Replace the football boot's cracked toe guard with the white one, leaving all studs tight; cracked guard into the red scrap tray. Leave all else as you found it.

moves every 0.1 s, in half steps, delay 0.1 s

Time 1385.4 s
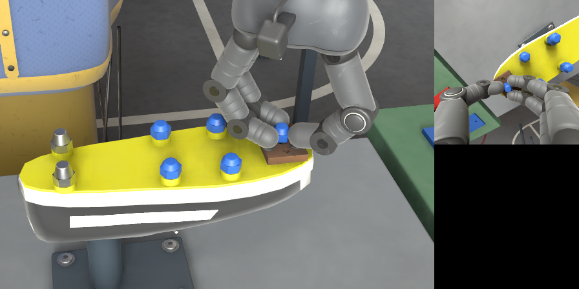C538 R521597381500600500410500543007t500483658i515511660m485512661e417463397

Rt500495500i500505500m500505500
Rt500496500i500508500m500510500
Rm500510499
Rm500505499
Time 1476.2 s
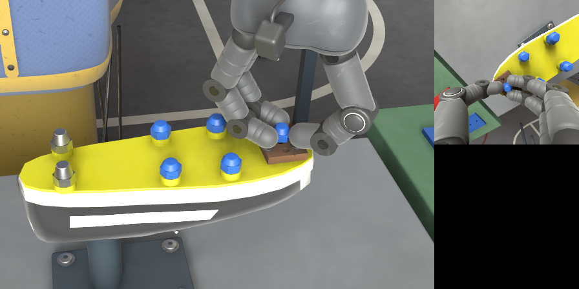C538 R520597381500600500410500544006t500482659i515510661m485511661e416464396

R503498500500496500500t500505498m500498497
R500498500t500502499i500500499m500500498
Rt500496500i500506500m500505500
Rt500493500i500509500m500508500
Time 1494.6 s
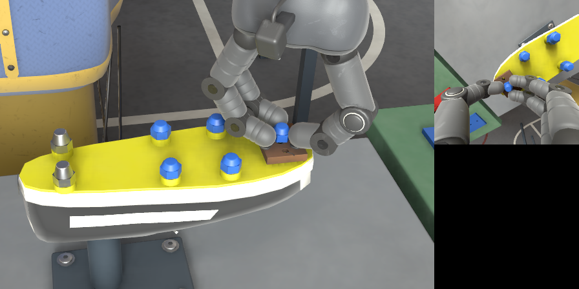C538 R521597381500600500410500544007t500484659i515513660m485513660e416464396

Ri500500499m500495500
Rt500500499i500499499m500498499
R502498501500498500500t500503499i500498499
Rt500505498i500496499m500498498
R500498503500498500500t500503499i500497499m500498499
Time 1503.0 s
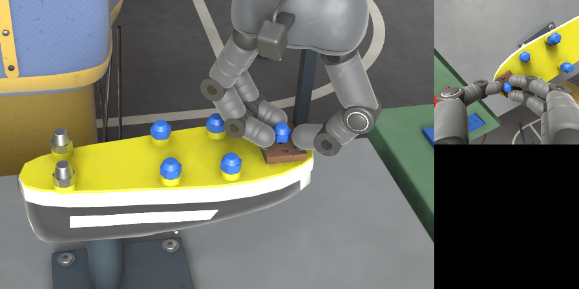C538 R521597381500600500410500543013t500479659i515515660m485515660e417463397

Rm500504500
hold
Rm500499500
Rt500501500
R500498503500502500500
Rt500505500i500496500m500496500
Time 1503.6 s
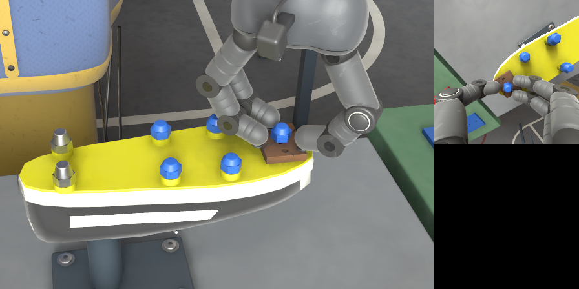C538 R521597381500600500410500543021t500477659i515521660m485521660e417463397

R500498503500502500500t500505500i500495500m500495500
R500498503500502500500i500495500m500495500
Rt500503500i500495500m500495500
Rt500503500i500495500m500495500
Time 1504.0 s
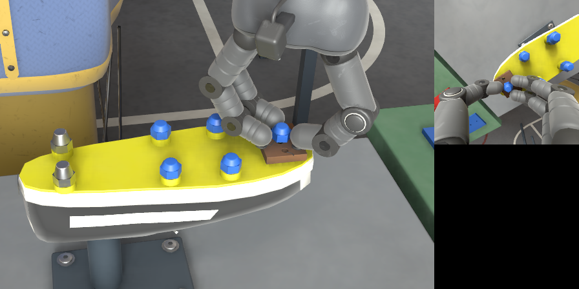C538 R521597381500600500410500545012t500482659i515516660m485516660e417464396

Rt500503500i500495500m500495500
Rt500499500i500495500m500495500
R499498502i500500499m500494500
Rt500502499i500499499m500499499
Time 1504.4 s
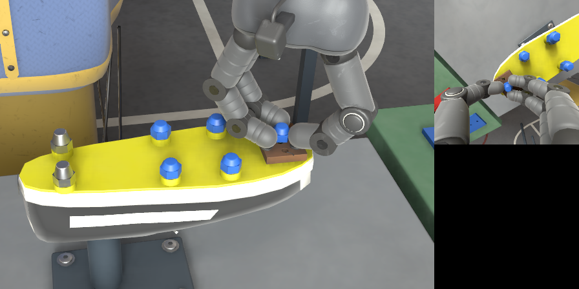C538 R521597381500600500411500545006t500483659i515512661m485511661e417464396

R502498501500498500500t500505498i500498498m500499498
R502498501500496500500t500506497i500496498m500498497
Rt500503498i500498499m500498498
Rt500499500i500499500m500499500
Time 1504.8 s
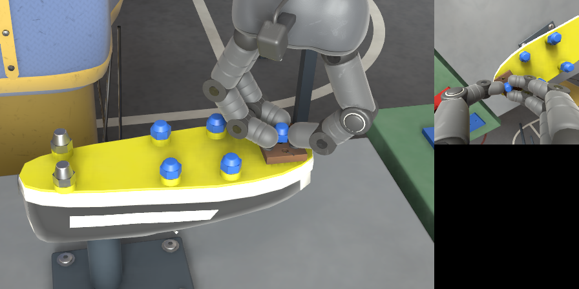C538 R521597381500600500410500543004t500485658i515511660m485511660e417464396

Rt500498501i500501501m500500501
Rt500497500i500503500m500502500
Rt500496500i500504500m500503500
Rt500495500i500505500m500505500
Rt500495500i500507500m500510500
Rt500498500m500508500
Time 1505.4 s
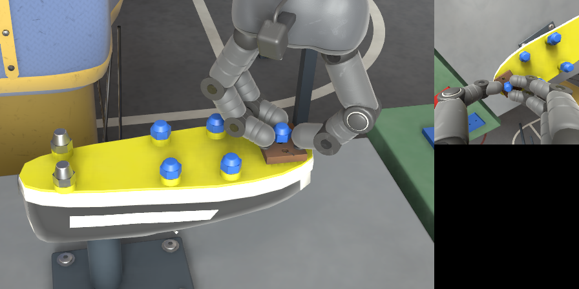C538 R521597381500600500410500543012t500480659i515515660m485514661e417463396

Rm500504500
hold
Rm500499499
hold
R499498502
R499498502500504500500t500505500i500495500m500496500
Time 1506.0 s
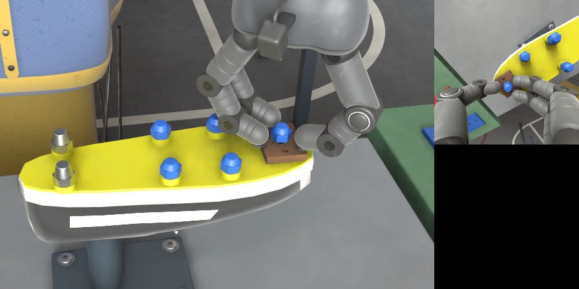C538 R521597381500600500410500543020t500478659i515521660m485521660e417463396

Rm500495500
Rt500505500i500495500m500495500
Rt500504500i500495500m500495500
Ri500495500m500495500
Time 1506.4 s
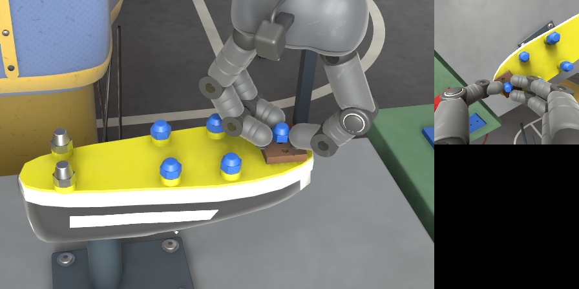C538 R521597381500600500411500545009t500484659i515515660m485515660e416464396

Rt500498500i500495500m500495500
Ri500495500m500495500
Ri500499500m500495500
Rt500501499i500499499m500499499
R502500501500498500500t500504498i500498498m500499498
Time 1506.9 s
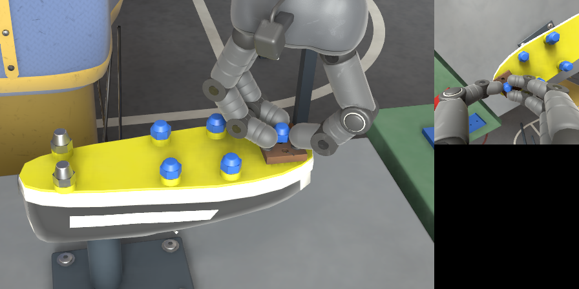C538 R520597381500600500410500545007t500482659i515511661m485511661e416464396

R502500501500496500500t500505498i500497498m500497498
Ri500497498m500497498
Rt500501499i500500499m500500499
Rt500497500i500506500m500505500
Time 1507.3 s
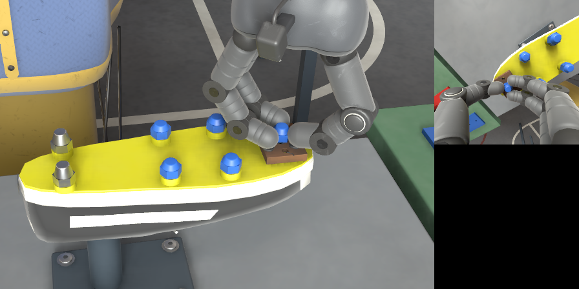C538 R521597381500600500410500543004t500485658i515510660m485511660e417464396

Rt500494500i500509500m500509500
Rt500494501i500509501m500509501
hold
Rm500502500
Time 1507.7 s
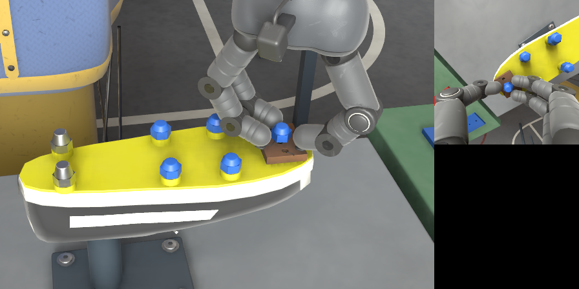C538 R521597381500600500410500543018t500479658i515519660m485520660e417464396

Ri500501500
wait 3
R499496502
R499496502500502500500t500505500i500496500m500496500
R499496502500504500500t500506500i500495500m500495500
R500498503i500495500m500495500
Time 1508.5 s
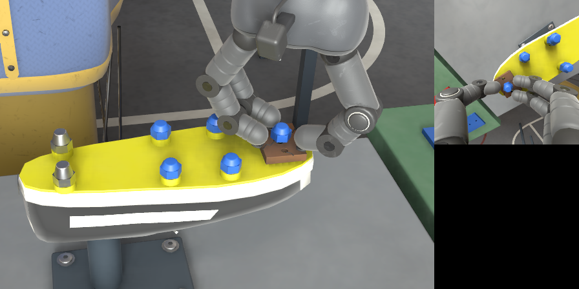C538 R520597381500600500410500543019t500479659i515520660m485520660e416464396

Rt500504500i500495500m500495500
Rt500503500i500495500m500495500
Rt500498500i500495500m500495500
Ri500495500m500495500
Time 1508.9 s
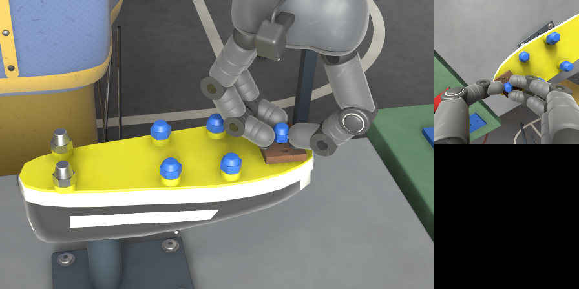C538 R521597381500600500411500545007t500484659i515514660m485514660e416464396

Ri500499500m500494500
Rt500502499i500499499m500499499
R502498501500498500500t500504498i500498498m500499498
R502498501500496500500t500506498i500497498m500498498
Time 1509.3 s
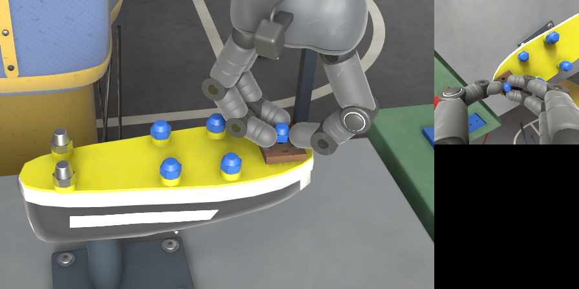C538 R520597381500600500410500544005t500483658i515511660m485511660e416464396

Rt500503499i500498499
Rt500499500i500499500m500499500
R499498502t500497500i500501500m500501500
Rt500496500i500503500m500502500
Rt500496500i500504500m500504500
Rt500495500i500505500m500505500
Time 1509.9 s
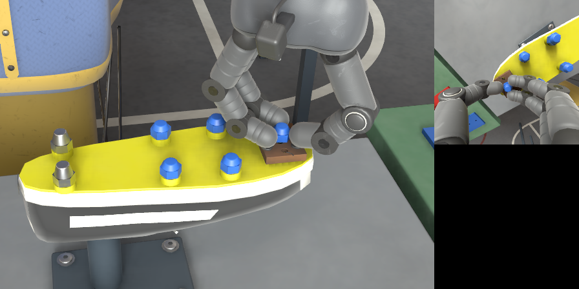C538 R520597381500600500410500543009t500481658i515513660m485512660e416464396

Ri500508500m500510500
Rt500499500i500506500m500507500
Rm500504500
hold
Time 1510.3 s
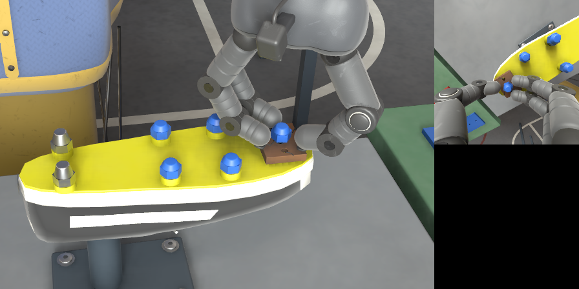C538 R520597381500600500410500543020t500478658i515520660m485521660e416464396

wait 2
R500498503498504499500t500505501i500496500m500495500
Rt500506501i500495500
Rt500505500i500495500m500495500
Rt500504500i500495500m500494500
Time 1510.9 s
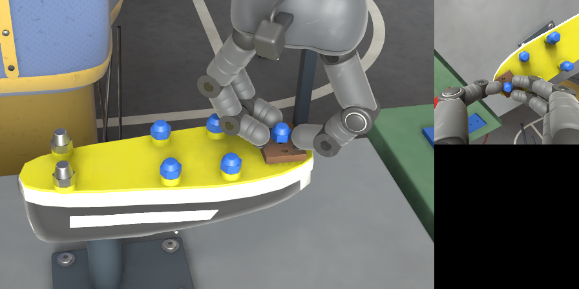C538 R521597381501600500410501545014t500482659i515518660m485518660e416464396

Rt500498500i500495500m500494500
Ri500495500m500494500
Ri500495499m500494499
Rt500501499i500499499m500499499
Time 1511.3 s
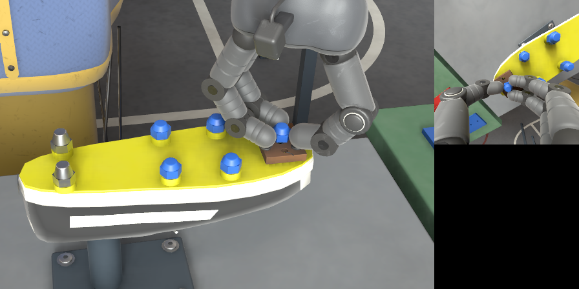C538 R520597381501600500410501545008t500482659i515512661m485511661e416464396

Rt500504498i500499498m500499498
R502498501500498500500t500505497i500498498m500498497
Rt500505498m500496498
R500496503499496502500t500503499m500497499
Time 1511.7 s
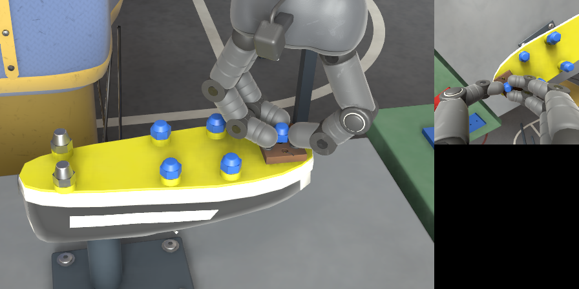C538 R521597381501600500410501544004t500484658i515511659m485511660e416464396

R499496502t500501500i500499500m500499500
Rt500498500i500501500m500501500
Rt500497500i500502500m500503500
Rt500496500i500504500m500504500
Rt500495500i500505500m500505500
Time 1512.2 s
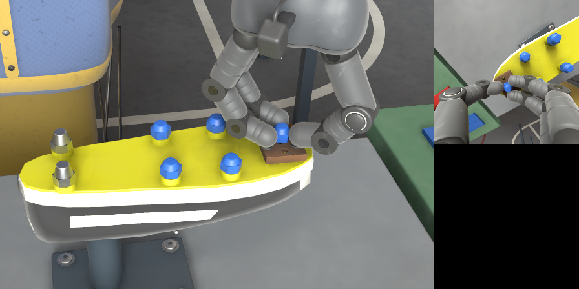C538 R521597381500600499409500542007t500483658i515512660m485512660e417463397

Ri500507500m500509500
Rm500507500
R500498503m500504500
hold
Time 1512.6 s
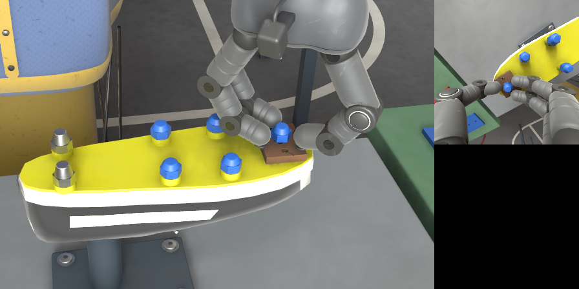C538 R520597381500600499409500542020t500478658i515519660m485521660e417463397

hold
R500498503500502500500
R500498503500506500500t500505501i500496501m500496500
Rt500506501m500495500
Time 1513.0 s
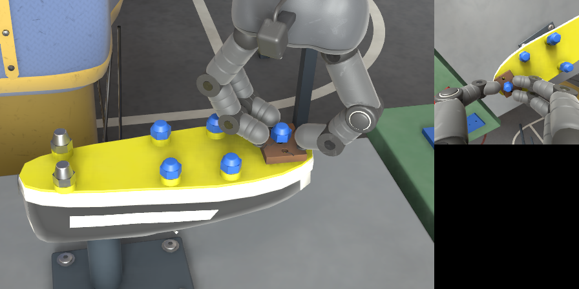C538 R521597381500600499410500544019t500479658i515520660m485520660e417464397

Ri500495500m500495500
Rt500504500i500494500m500495500
Rt500503500i500494500m500495500
Rt500500499i500495500m500495500
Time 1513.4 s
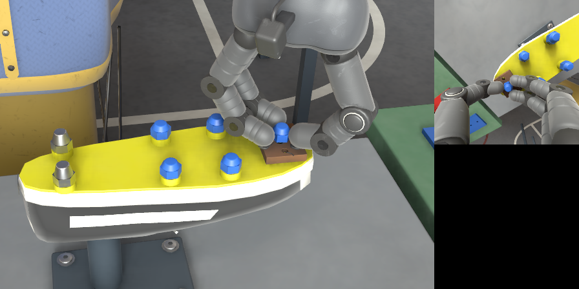C538 R521597381500600499411500545008t500484659i515514660m485515660e417464396

Rt500498499i500499499m500495499
Rm500495499
Rt500501499i500498499m500500499
R502498501500498500500t500503499i500497499m500499499
R502498501500496500500t500504499
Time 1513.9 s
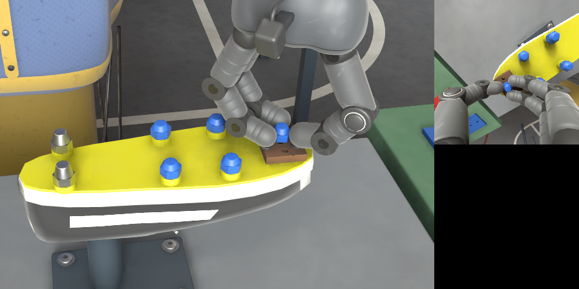C538 R521597381500600499411500545006t500483658i515512660m485511660e417464396

R502498501500496500500t500502499i500498499
R499498502t500499500i500499500m500499500
Rt500498500i500501500m500501500
Rt500496500i500503500m500502500
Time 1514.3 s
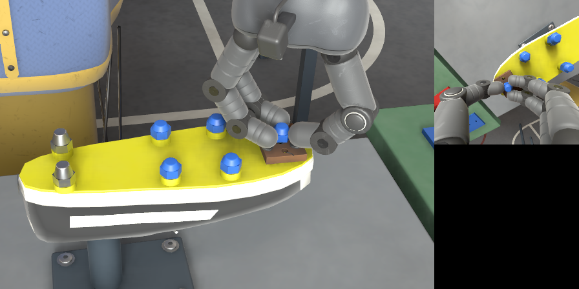C538 R521597381500600500410500543006t500484658i515512660m485511660e417464396

Rt500496500i500504500m500504500
Rt500495500i500505500m500505500
Ri500507500m500509500
Rm500507500
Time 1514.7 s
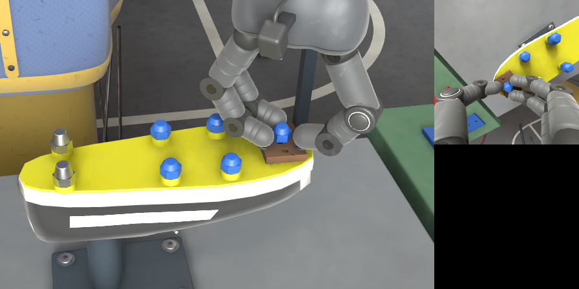C538 R521597381500600499410500543017t500478658i515517660m485517660e417464396

Rm500504500
Ri500501500
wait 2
R500498503500502500500
R500498503500504500500t500505501i500495500m500496500
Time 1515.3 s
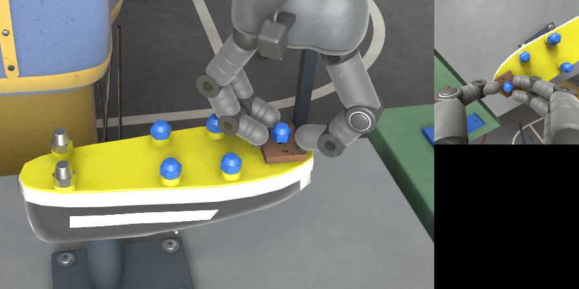C538 R521597381500600500410500543021t500477658i515521660m485521660e417464396

Rm500495500
R499496502500502500500t500505500i500495500m500495500
Rt500504500i500495500m500495500
R500498503t500503500i500495500m500495500
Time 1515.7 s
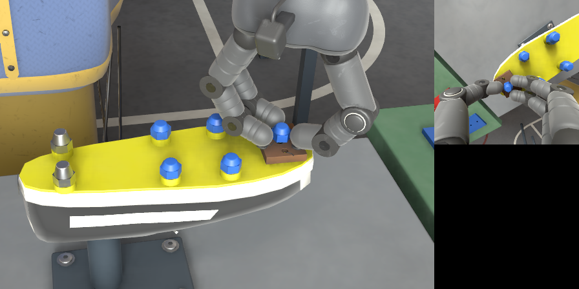C538 R521597381500600500411500545010t500483659i515515660m485515660e417464396

Rt500503500i500495500m500495500
Rt500498500i500494500m500495500
Ri500500499m500495500
R499498502500498500500t500500499i500499499m500499499
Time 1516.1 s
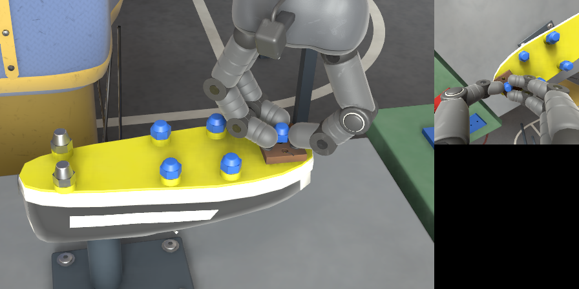C538 R521597381500600500411500545006t500483659i515511661m485511661e417464396

R502498501t500504498i500498498m500499498
R502498501500498500500t500506498i500496498m500498498
R502498501500496500500t500503499i500497499m500498499
Rt500499500i500499500m500499500
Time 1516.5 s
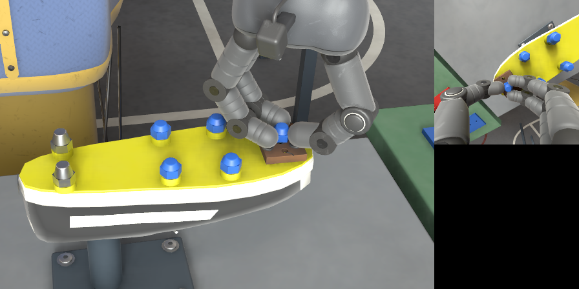C538 R521597381500600500410500543004t500485658i515511660m485511660e417464396

Rt500497500i500501500m500501500
Rt500496500i500503500m500502500
Rt500495500i500504500m500503500
Rt500495500i500505500m500504500
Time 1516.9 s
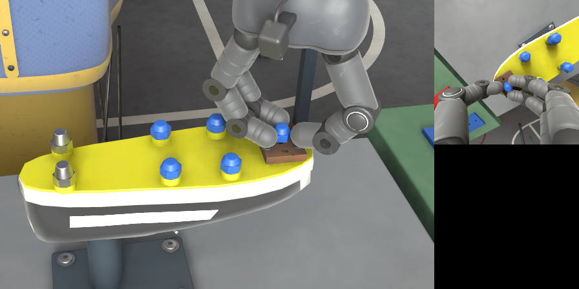C538 R521597381500600500410500543009t500482658i515513661m485513660e417464396

Ri500508500m500509500
Rm500509499
Ri500503500m500505500
Rm500501500
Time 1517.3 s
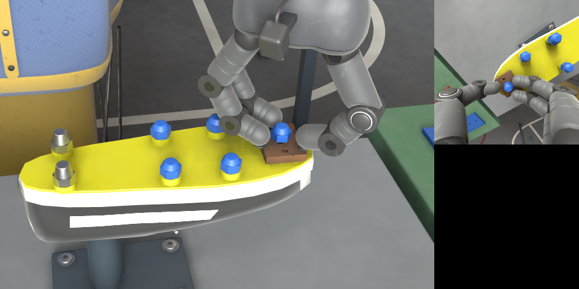C538 R521597381500600500410500543021t500478658i515521661m485521660e417464396

hold
Rt500501500m500499500
R498498503500502500500
R498498503500504500500t500505500i500495499m500496500
Rm500495500
R499498502500502500500t500504500i500495499m500495500
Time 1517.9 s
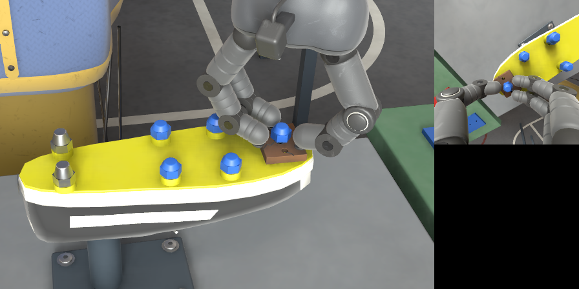C538 R520597381500600500410500544016t500480658i515518660m485519660e417464396

Rt500503500i500495500m500495500
Rt500503500i500496500m500495500
Rt500500501i500496500m500495500
Rt500498500i500495500m500495500
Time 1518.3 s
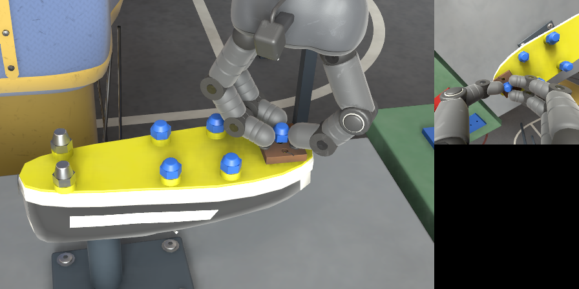C538 R520597381500600500411500545007t500484659i515513660m485513660e416464396

Rm500495500
Rt500501500i500501500m500498500
R502498501500498500500t500503499i500500499m500499499
R502498501500496500500t500505498i500499499m500498498
Rt500503498i500498499
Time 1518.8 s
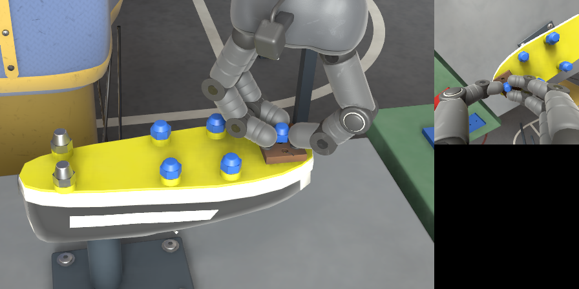C538 R520597381500600500410500543005t500484658i515511660m485511660e416464396

Rt500500499i500499500m500499500
Rt500498501i500501501m500500501
Rt500496500i500503500m500502500
Rt500495501i500504500m500504500
Rt500495500i500505500m500505500
Ri500507500m500510500
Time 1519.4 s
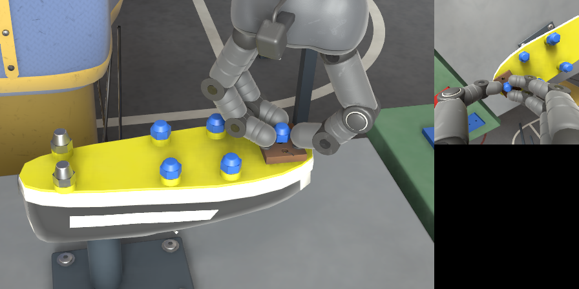C538 R520597381500600500410500543012t500479659i515514660m485513661e416464396

Rt500499500i500506500m500507500
hold
Rm500501499
hold
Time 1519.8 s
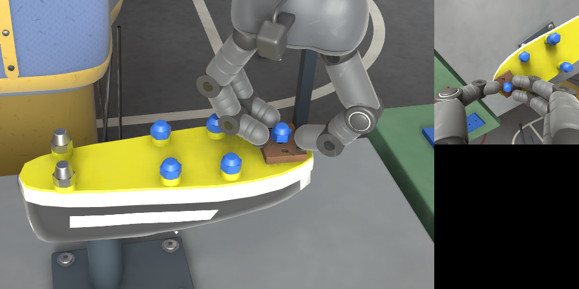C538 R520597381500600500410500543021t500477659i515520660m485521660e416464396

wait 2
R500498503498502499500t500505500i500496500m500496500
Rt500506500i500495500
R499498502500502500500i500495500m500495500
Rt500504500i500495500m500495500
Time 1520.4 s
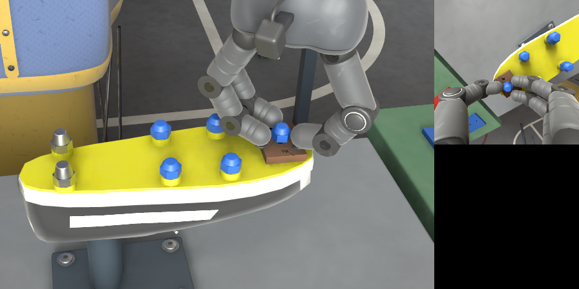C538 R520597381500600500410501544013t500482659i515517660m485518660e416464396

Rt500503500i500495500m500495500
Rt500498500i500495500m500495500
Ri500495500m500495500
Ri500495500m500495500
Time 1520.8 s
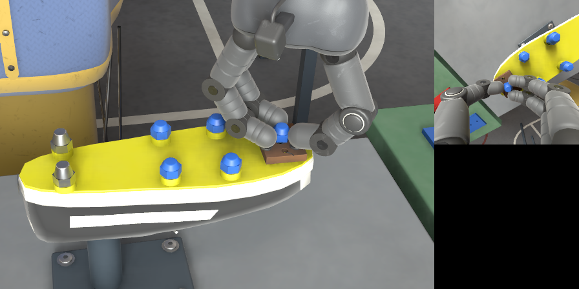C538 R520597381500600500410500544007t500483659i515512660m485513660e416464396

Ri500500499m500495500
R502498501500498500500t500502499i500499499m500499499
Rt500504498i500498498m500499498
R502498501500498500500t500505498m500498498
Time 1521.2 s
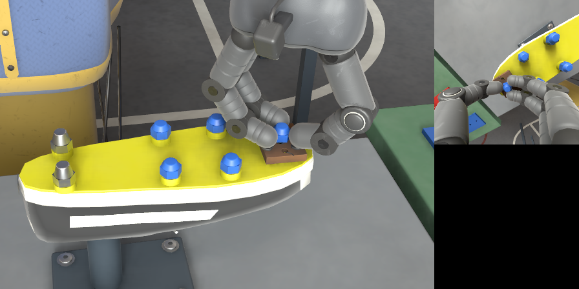C538 R520597381500600500410500544005t500483658i515510660m485511660e416464396

R502498501500498500500t500502499i500500499m500500499
Rt500497500i500506500m500505500
Rt500494500i500510500m500509500
Rt500494501i500510500m500509500
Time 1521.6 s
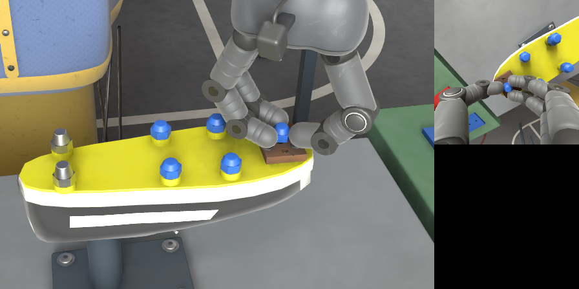C538 R521597381500600500410500543009t500482658i515513660m485514660e416464396

Ri500506500
Rt500499500m500502500
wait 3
R499498502500502500500
R499498504500504500500t500505500i500496500m500496500
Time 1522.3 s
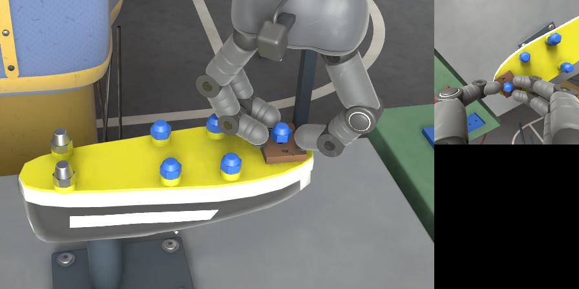C538 R521597381500600500410500543021t500478658i515521660m485521660e416464396

Rt500506500i500495500m500495500
R500498503500502500500m500495500
Rt500503500i500495500m500495500
Rt500503500i500495500m500495500
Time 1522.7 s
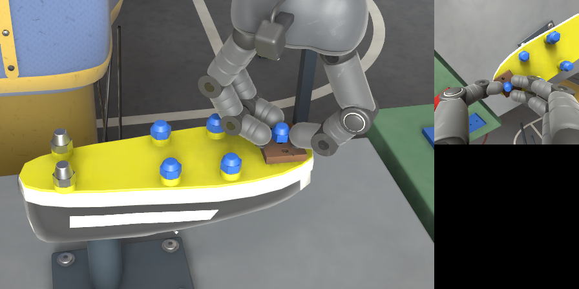C538 R521597381500600500411500545011t500483658i515517660m485516660e416464396

R499498502t500498500i500495500m500495500
Ri500495500m500495500
Ri500501500m500495500
Rt500501500i500500499m500499500
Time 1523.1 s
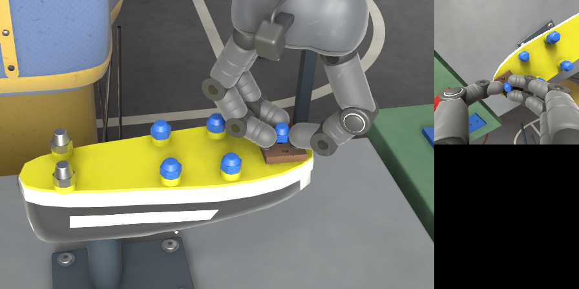C538 R520597381500600500411500545007t500482658i515512660m485512660e416464395

Rt500503499i500499499m500499498
R502498501500498500500t500506498i500496499m500497498
Rt500504498m500497498
R499498502500496500500t500503499
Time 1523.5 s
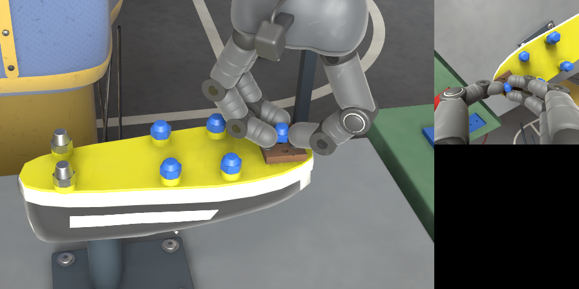C538 R521597381500600500410500544004t500484658i515511660m485511660e416464396

Rt500501499i500499499m500498499
Rt500499500i500501500m500501500
Rt500498500i500502500m500502500
Rt500497500i500504500m500503500
Rt500496500i500505500m500504500
Rt500495500i500508500m500509500
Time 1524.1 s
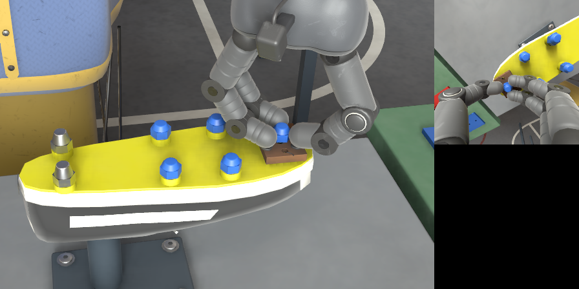C538 R520597381500600500410500543008t500482658i515512660m485512660e416464396

Rt500497500m500509500
R500498503m500505500
hold
hold
